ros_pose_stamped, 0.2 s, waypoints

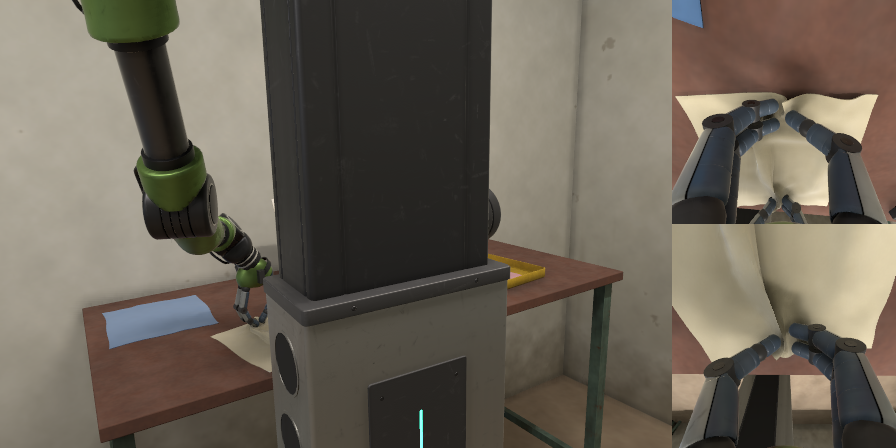R 354 -71 16, 0 1 -100, 14 -99 -1, 9, tips 0 -12 143, 12 14 144, -12 15 145. L 542 -37 16, 0 0 -100, 14 -99 0, 6, tips 0 10 143, 12 -14 145, -12 -11 145. Base. Camera -563 274 474, 88 -43 -20, -44 -90 -4
right_pose: {position: {x: 0.3535, y: -0.0711, z: 0.0157}, orientation: {x: -0.997, y: -0.072, z: -0.002, w: 0.005}}
right_gripper: {position: 0.0094}
right_thumb: {thumb_x: 0.0000, thumb_y: -0.0120, thumb_z: 0.1425}
right_index: {index_x: 0.0115, index_y: 0.0138, index_z: 0.1445}
right_middle: {middle_x: -0.0115, middle_y: 0.0151, middle_z: 0.1448}
left_pose: {position: {x: 0.5423, y: -0.0374, z: 0.0159}, orientation: {x: -0.997, y: -0.071, z: -0.001, w: 0.000}}
left_gripper: {position: 0.0058}
left_thumb: {thumb_x: 0.0000, thumb_y: 0.0101, thumb_z: 0.1426}
left_index: {index_x: 0.0115, index_y: -0.0143, index_z: 0.1451}
left_middle: {middle_x: -0.0115, middle_y: -0.0114, middle_z: 0.1447}
base: {forward: 0.0000, left: 0.0000, turn_left: 0.000}

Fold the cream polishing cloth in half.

right_pose: {position: {x: 0.3528, y: -0.0673, z: 0.0142}, orientation: {x: -0.997, y: -0.071, z: -0.002, w: 0.006}}
right_gripper: {position: 0.0047}
right_thumb: {thumb_x: 0.0000, thumb_y: -0.0100, thumb_z: 0.1425}
right_index: {index_x: 0.0115, index_y: 0.0108, index_z: 0.1444}
right_middle: {middle_x: -0.0115, middle_y: 0.0115, middle_z: 0.1445}
left_pose: {position: {x: 0.5426, y: -0.0413, z: 0.0152}, orientation: {x: -0.997, y: -0.071, z: 0.000, w: -0.001}}
left_gripper: {position: 0.0001}
left_thumb: {thumb_x: 0.0000, thumb_y: 0.0081, thumb_z: 0.1416}
left_index: {index_x: 0.0115, index_y: -0.0083, index_z: 0.1441}
left_middle: {middle_x: -0.0115, middle_y: -0.0088, middle_z: 0.1447}
base: {forward: 0.0000, left: -0.0002, turn_left: 0.000}
